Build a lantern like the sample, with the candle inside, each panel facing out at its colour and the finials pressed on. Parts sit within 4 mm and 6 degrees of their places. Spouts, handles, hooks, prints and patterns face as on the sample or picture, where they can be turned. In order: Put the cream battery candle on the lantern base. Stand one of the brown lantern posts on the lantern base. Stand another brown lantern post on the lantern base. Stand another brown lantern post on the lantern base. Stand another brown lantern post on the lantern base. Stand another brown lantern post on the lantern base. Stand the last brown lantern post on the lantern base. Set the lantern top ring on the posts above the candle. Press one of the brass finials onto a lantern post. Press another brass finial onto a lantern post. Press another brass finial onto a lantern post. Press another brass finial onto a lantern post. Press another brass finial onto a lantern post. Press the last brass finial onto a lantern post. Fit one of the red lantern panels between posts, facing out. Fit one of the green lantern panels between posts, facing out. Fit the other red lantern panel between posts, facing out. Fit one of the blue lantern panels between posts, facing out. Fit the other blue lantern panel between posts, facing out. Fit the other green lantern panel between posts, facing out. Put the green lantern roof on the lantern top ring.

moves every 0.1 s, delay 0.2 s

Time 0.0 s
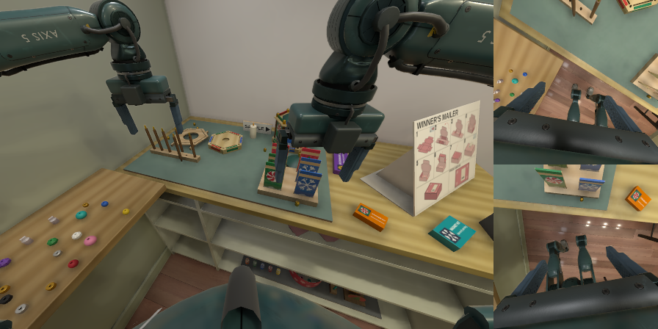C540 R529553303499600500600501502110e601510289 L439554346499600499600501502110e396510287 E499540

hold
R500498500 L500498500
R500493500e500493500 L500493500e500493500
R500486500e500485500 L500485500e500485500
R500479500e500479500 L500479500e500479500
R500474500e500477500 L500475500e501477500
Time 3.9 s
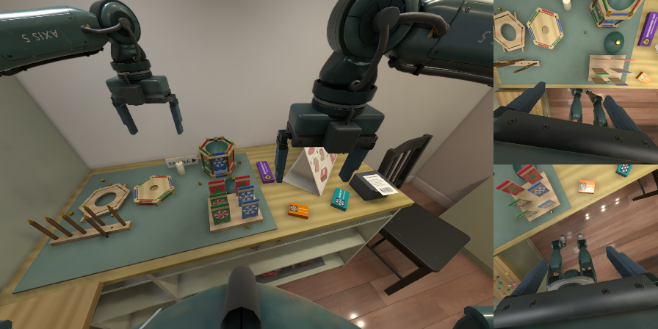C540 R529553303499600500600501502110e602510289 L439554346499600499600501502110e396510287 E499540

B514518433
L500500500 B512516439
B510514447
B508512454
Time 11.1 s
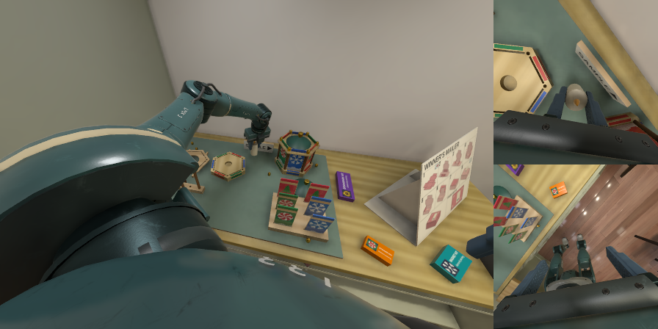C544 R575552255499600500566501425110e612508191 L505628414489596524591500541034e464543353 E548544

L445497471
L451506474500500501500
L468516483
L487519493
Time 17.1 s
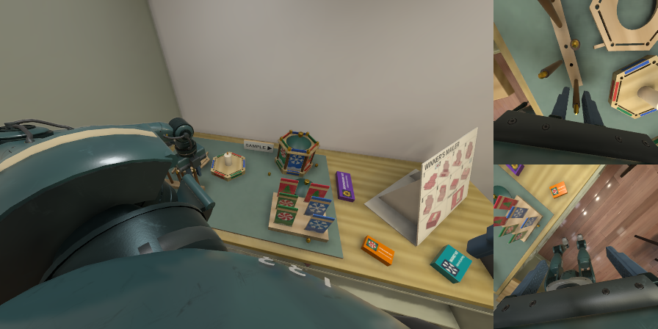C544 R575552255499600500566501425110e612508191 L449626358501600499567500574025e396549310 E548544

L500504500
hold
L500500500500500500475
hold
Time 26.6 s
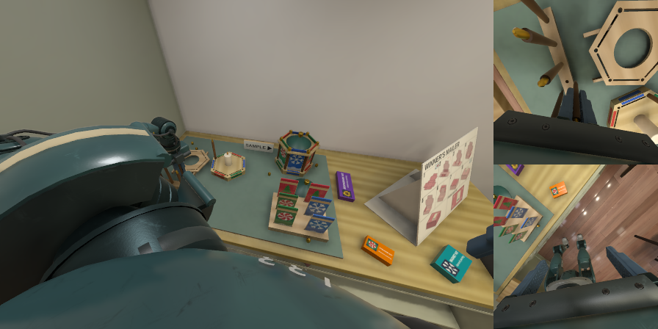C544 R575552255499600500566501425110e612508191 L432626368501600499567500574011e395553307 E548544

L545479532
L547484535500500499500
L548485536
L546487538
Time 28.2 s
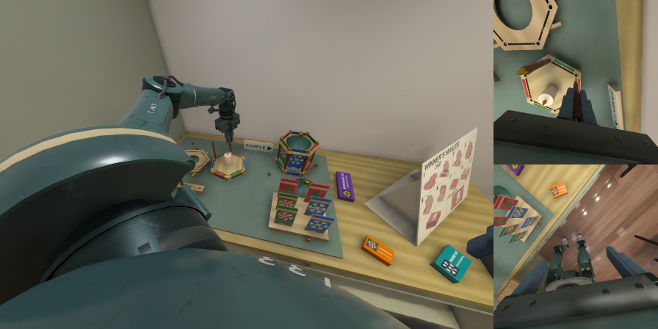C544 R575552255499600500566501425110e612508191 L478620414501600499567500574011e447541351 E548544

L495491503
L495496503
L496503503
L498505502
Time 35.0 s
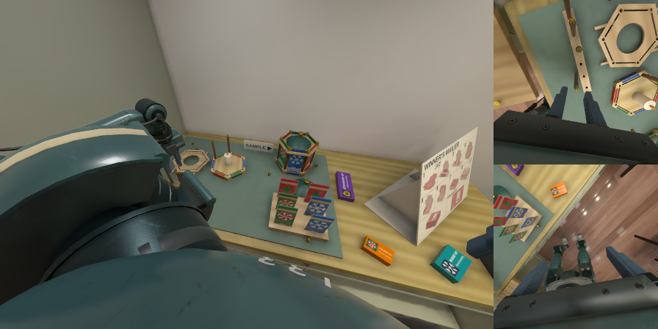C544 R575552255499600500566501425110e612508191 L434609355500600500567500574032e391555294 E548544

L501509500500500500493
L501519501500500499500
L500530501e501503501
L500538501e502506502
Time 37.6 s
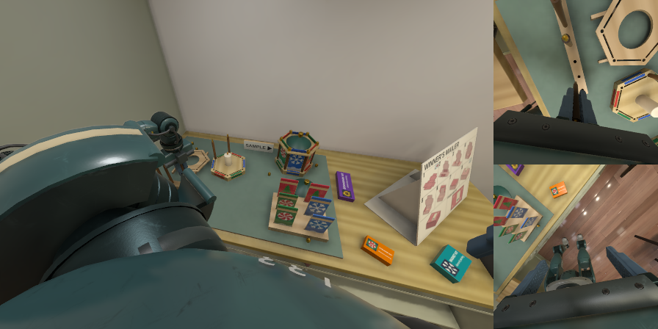C544 R575552255499600500566501425110e612508191 L441618359501600500567500574011e393557300 E548544

L554493527
L554494527
L553494526
L554495526
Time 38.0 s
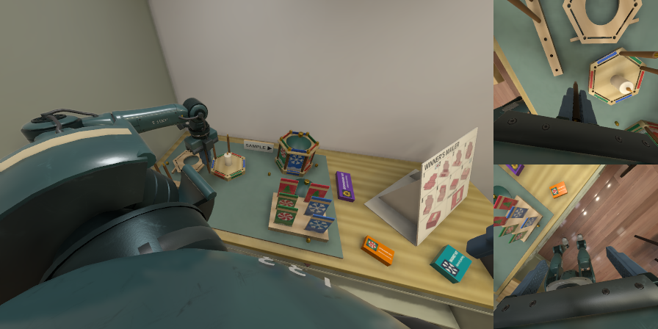C544 R575552255499600500566501425110e612508191 L462614370501600499567500574011e403550321 E548544

L554498525500501499500
L550505523e548484532
L543513520
L527519512
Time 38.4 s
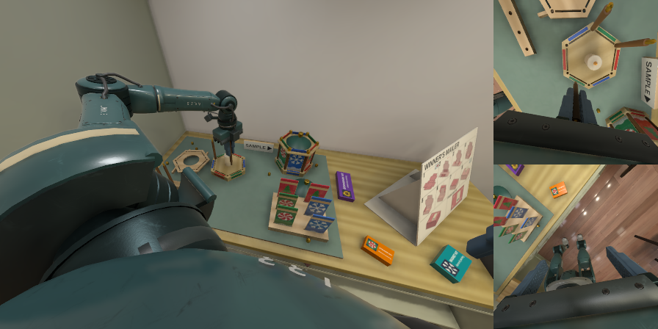C544 R575552255499600500566501425110e612508191 L484612381500600499567501574011e422538340 E548544

L511518505
L500511501
L498504500
hold
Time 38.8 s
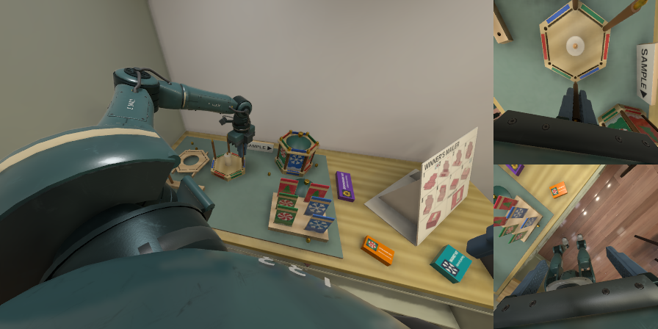C544 R575552255499600500566501425110e612508191 L494619385501600499567500574011e436536347 E548544

L500500500
L500500500
L499503500
L498507500500500501500
L499511501
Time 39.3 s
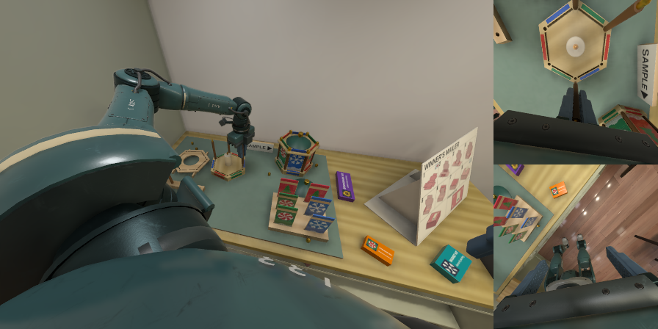C544 R575552255499600500566501425110e612508191 L493620386501600499567500574011e436537347 E548544

L500512501
L500512500
L500511499
L500506500
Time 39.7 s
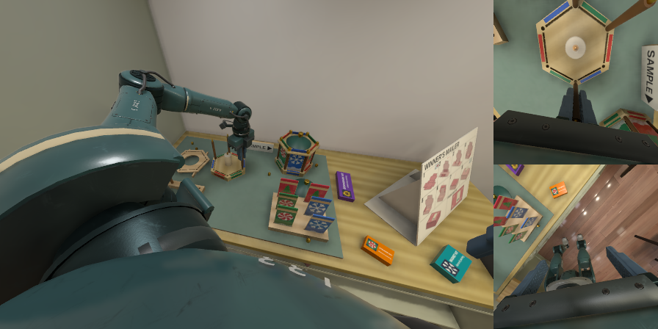C544 R575552255499600500566501425110e612508191 L493624386500600499567501574011e437537348 E548544

L500503499
hold
hold
L500507499
L500512499499500500500
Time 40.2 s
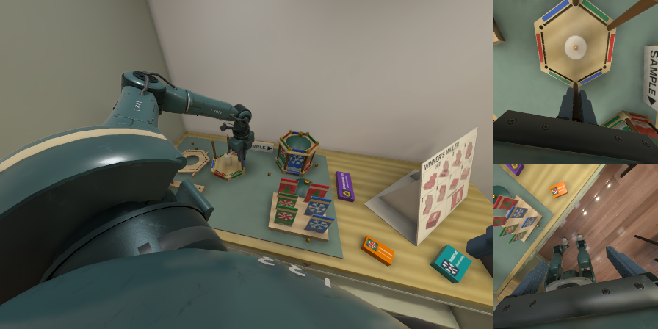C544 R575552255499600500566501425110e612508191 L493626386500600500567500574011e438538348 E548544

L499515499
L499516499
L499512499
hold
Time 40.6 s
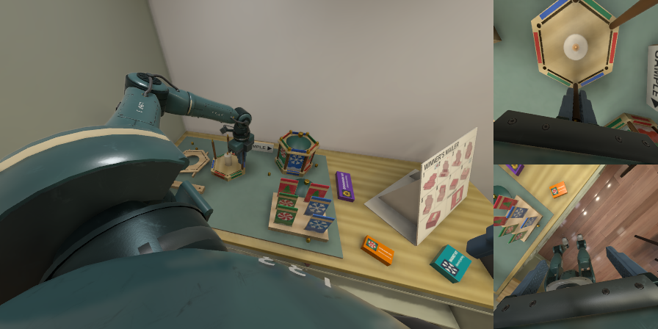C544 R575552255499600501566501425110e612508191 L493629386500600499567501575011e439539349 E548544

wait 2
L499504499
L500501500500500500512
hold
L500500500
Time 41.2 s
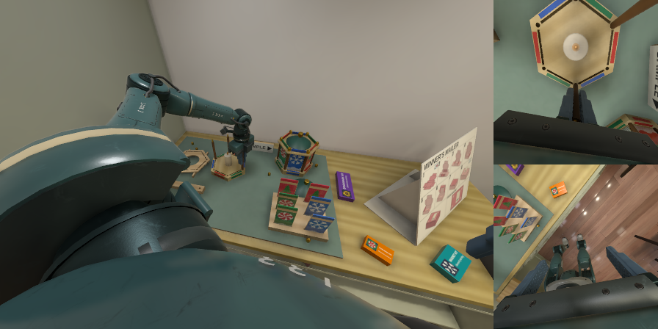C544 R575552255499600501566501425110e612509191 L493630386500600499567501575011e440539349 E548544

hold
L500497500
L500489500
L500478500
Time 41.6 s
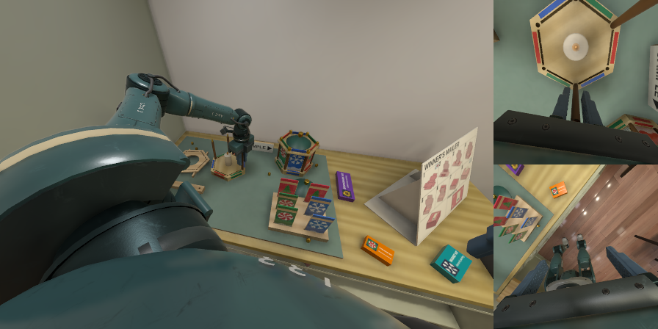C544 R575552255499600500566501425110e612508191 L493630386500600499567501575023e439539349 E548544

L500462500
L498450500500499500509
L489448497
L478455494500498500500
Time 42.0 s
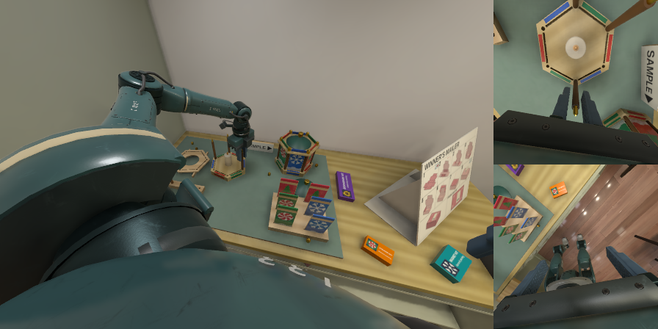C544 R575552255499600500566501425110e612508191 L493621386500600500567500574023e436537347 E548544

L462469491500495500500
L449484488499491501500
L442494485499490501500
L442498485500490501500
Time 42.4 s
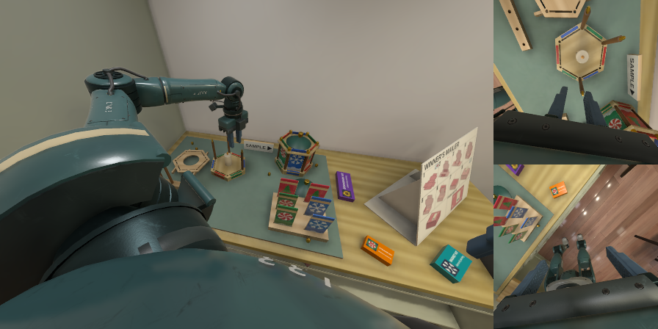C544 R575552255499600500566501425110e612508191 L484602384500600500564500577032e424537341 E548544

L442500485500490501500e464523462
L441500485499489501500e468524460
L442500484499489500500e473521460
L443500485500490500500e477516460
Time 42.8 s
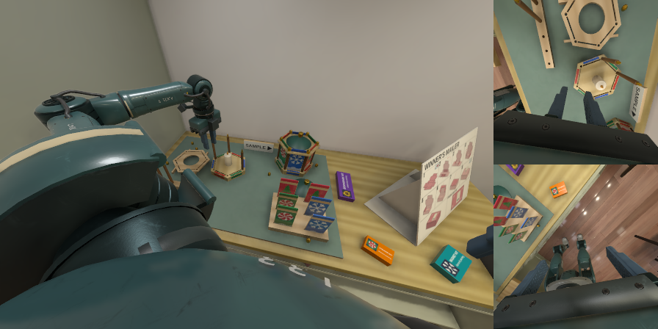C544 R575552255499600500566501425110e612508191 L457600376500600500550500586032e403548322 E548544

L443501485500490501500e481514461
L444503485500490501500e485511464
L447509485499492501500e487509465
L455514488500495501500e491507472
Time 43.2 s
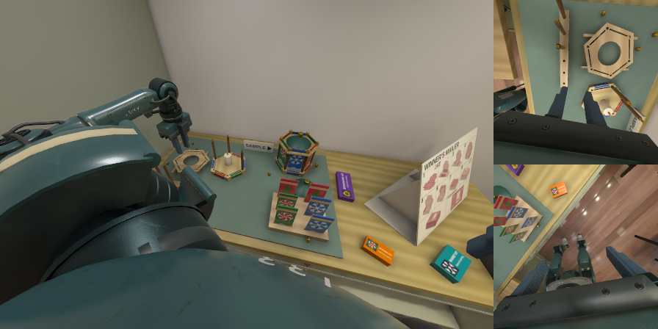C544 R575552255499600500566501425110e612508191 L437600371501600500539500592032e396553309 E548544

L472518493e495504482
L488518497e498503491
L497512500
hold
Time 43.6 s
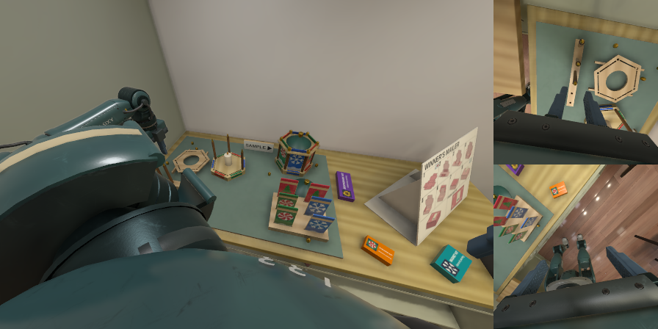C544 R575552255499600501566501425110e612508191 L418607366500600500531500595032e392557296 E548544

hold
hold
L501509500500500499493
L501520500
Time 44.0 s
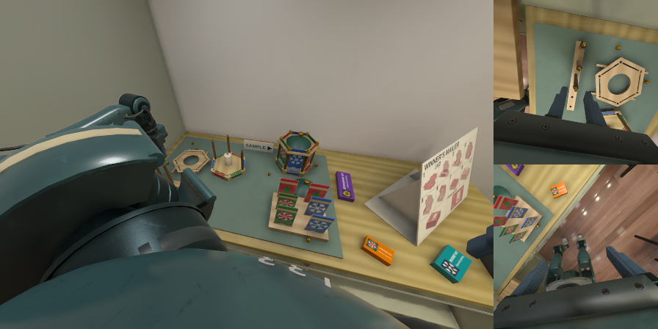C544 R575552255499600500566501425110e612508191 L418609366500600500531501595032e392557296 E548544

L500531499e502508500
L499538500e502509499
L499538500e503508502
L499532500e503507503
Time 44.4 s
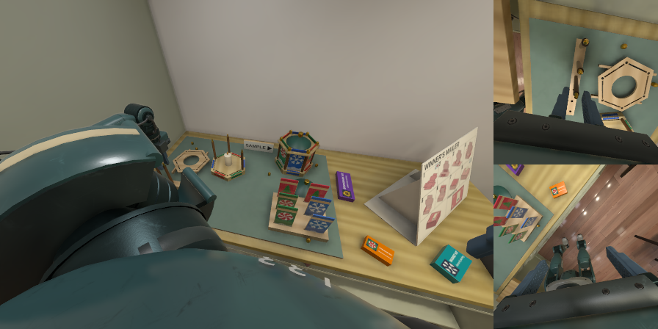C544 R575552255499600500566501425110e612508191 L418618366501600499531501595025e392558296 E548544

L500522500
L500514500
L500506500
L500502500
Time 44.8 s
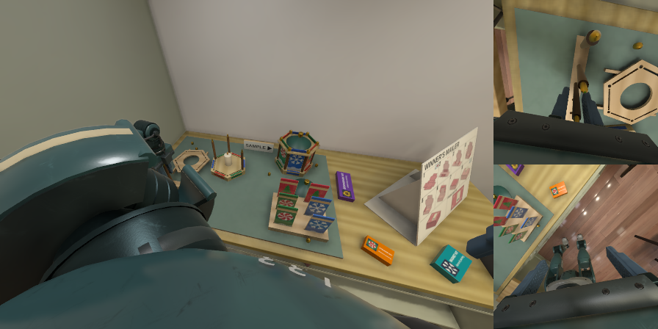C544 R575552255499600500566501425110e612508191 L418631366501600499531500595025e393561297 E548544

hold
L500500500500500500475
hold
hold
hold
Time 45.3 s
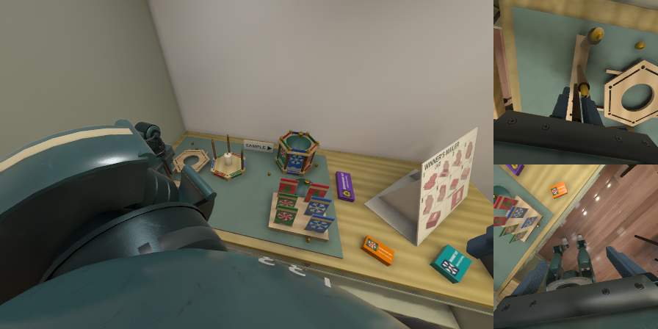C544 R575552255499600500566501425110e612508191 L418632366501600499531500595019e393561297 E548544

hold
hold
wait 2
L500488500
L503476501
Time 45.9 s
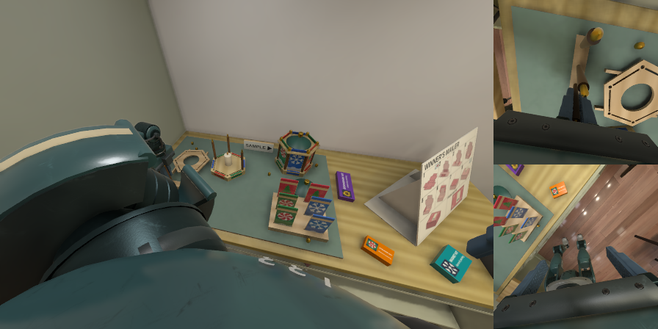C544 R575552255499600500566501425110e612508191 L418632366501600500531500595011e393561297 E548544

L513465506e501494508
L526461513e504493518
L539466520e509491531
L548475525500500499500e515489541
